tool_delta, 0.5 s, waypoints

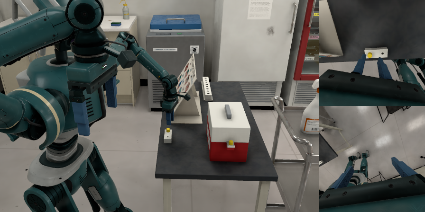R -130 309 563, 0 100 0, -31 0 -95, 110. L 37 785 1357, 1 100 1, -35 1 -94, 34. Base. Camera 880, -1 46 89, 100 2 0

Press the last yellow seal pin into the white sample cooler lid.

R500500501 L485493522500500498500 B500500500
